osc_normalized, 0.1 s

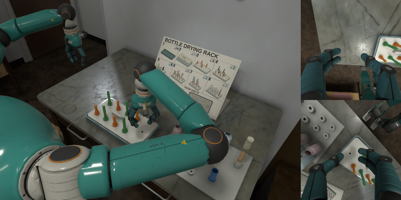R 436 -159 903, -2 3 -100, -71 70 4, 35, tips 0 -26 145, 12 26 147, -12 26 146. L 521 313 963, 0 1 -100, 0 -100 -1, 49, tips 0 33 145, 12 -33 146, -12 -33 147. Base. Camera -6 -512 1508, 61 44 -66, 60 -80 1

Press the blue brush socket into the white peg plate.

[0.011, -0.151, -0.010, -0.003, -0.004, 0.000, 0.44, 0.000, 0.000, 0.000, 0.000, 0.000, 0.000, 0.000, 0.000, 0.000, 0.000, 0.000, 0.000, 0.000, 0.000, 0.000, 0.22, 0.000, 0.000, 0.000, 0.000, 0.000, 0.000, 0.000, 0.000, 0.000, 0.000, 0.000, 0.000]
